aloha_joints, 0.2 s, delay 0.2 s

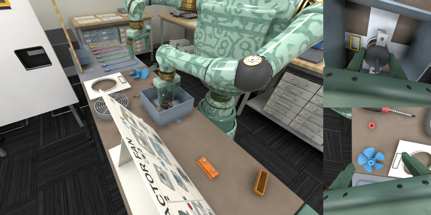R joints 109 91 -105 136 -126 106 -90, 312 -370 180, -1 0 -100, 98 20 -1, 110. L joints 78 -3 -95 86 -143 103 -43, 380 -92 54, 1 1 -100, -98 21 -1, 53. Torso joints 325. Base. Camera 759 293 491, -50 -55 -67, -74 68 -1
[1.353, -0.060, -1.659, 1.506, -2.488, 1.802, -0.750, 0.48, 1.895, 1.594, -1.827, 2.381, -2.202, 1.857, -1.574, 1.00, 0.325, 0.000, 0.000, 0.000]

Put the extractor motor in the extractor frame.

[1.335, -0.062, -1.671, 1.489, -2.496, 1.781, -0.748, 0.39, 1.895, 1.594, -1.827, 2.381, -2.202, 1.857, -1.574, 1.00, 0.325, 0.000, 0.000, 0.000]
